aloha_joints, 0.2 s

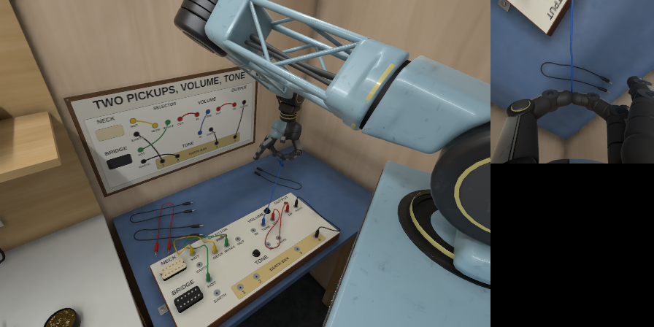R joints 7 76 -56 99 -100 -55 66, 525 -478 123, 0 0 -100, 97 26 1, 0, tips 0 -12 160, 30 104 172, 0 7 159, -30 105 171. Torso joints 777. Base. Camera 182 341 724, 44 -68 -59, -84 -55 2
[0.126, 1.333, -0.970, 1.736, -1.741, -0.955, 1.144, 0.00, 0.000, -0.012, 0.160, 0.030, 0.104, 0.172, 0.000, 0.007, 0.159, -0.030, 0.105, 0.171, 0.777, 0.000, 0.000, 0.000]

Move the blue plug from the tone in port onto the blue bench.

[0.130, 1.334, -0.972, 1.729, -1.744, -0.958, 1.147, 0.00, 0.000, -0.007, 0.156, 0.030, 0.105, 0.171, 0.000, 0.003, 0.158, -0.030, 0.105, 0.171, 0.777, 0.000, 0.000, 0.000]
